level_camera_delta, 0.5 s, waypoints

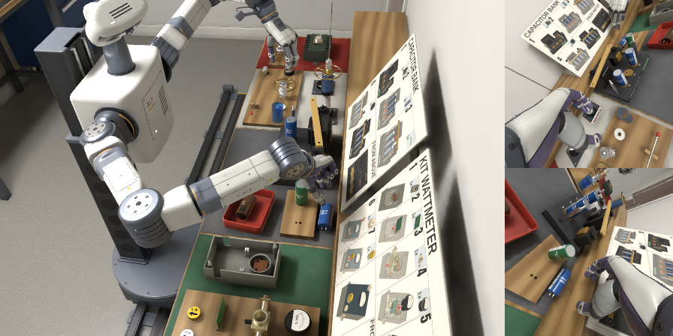R 124 855 785, 42 89 -17, 24 8 97, 49, tips 15 15 125, 24 78 125, 7 79 126, -10 40 66, -21 39 59. L 42 782 1293, 0 100 0, -73 0 68, 51, tips 15 -14 124, 24 -80 126, 7 -79 125, -10 -40 66, -21 -39 60. Base. Camera 986, -5 69 72, 100 7 0

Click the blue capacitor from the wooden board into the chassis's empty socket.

R502520502500500500543t500477500i500522500m500523500r500500500l500500500 L500500500500500500501t500500500i500499500r500500500l500500500
